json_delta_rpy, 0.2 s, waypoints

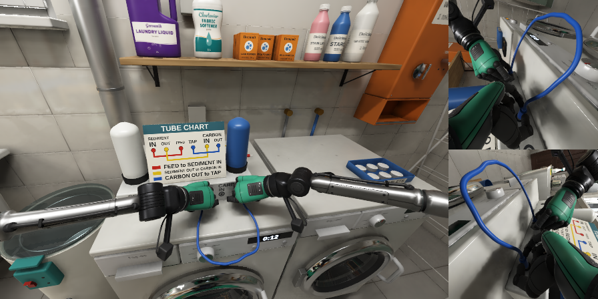R 552 -169 29, 68 1 -73, 0 100 1, 6, tips 20 31 106, 19 60 108, 7 45 63, -10 43 56, -22 42 51. L 549 -39 29, 68 0 -73, 0 100 0, 6, tips 19 -32 106, 20 -61 109, 6 -45 63, -10 -43 56, -22 -42 51. Base. Camera 157 -19 452, 84 -19 -50, -21 -98 3

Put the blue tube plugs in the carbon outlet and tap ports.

{"right": {"position": {"x": -16.9, "y": -0.5, "z": -0.1}, "rotation": {"roll": -0.3, "pitch": -1.5, "yaw": 0.0}, "grip": 0.12, "thumb": {"thumb_x": -1.0, "thumb_y": -5.0, "thumb_z": 0.0}, "index": {"index_x": -1.0, "index_y": 5.0, "index_z": -1.0}, "middle": {"middle_x": 0.0, "middle_y": -1.0, "middle_z": 3.0}, "ring": {"ring_x": 0.0, "ring_y": -2.0, "ring_z": 2.0}, "little": {"little_x": 0.0, "little_y": -1.0, "little_z": 2.0}}, "left": {"position": {"x": -16.9, "y": -0.5, "z": -0.1}, "rotation": {"roll": -0.3, "pitch": -1.5, "yaw": 0.0}, "grip": 0.12, "thumb": {"thumb_x": -1.0, "thumb_y": 5.0, "thumb_z": 0.0}, "index": {"index_x": -1.0, "index_y": -6.0, "index_z": -1.0}, "middle": {"middle_x": 0.0, "middle_y": 1.0, "middle_z": 3.0}, "ring": {"ring_x": 0.0, "ring_y": 2.0, "ring_z": 2.0}, "little": {"little_x": 0.0, "little_y": 1.0, "little_z": 2.0}}, "base": {"forward": -0.3, "left": 0.0, "turn_left": 0.0}}
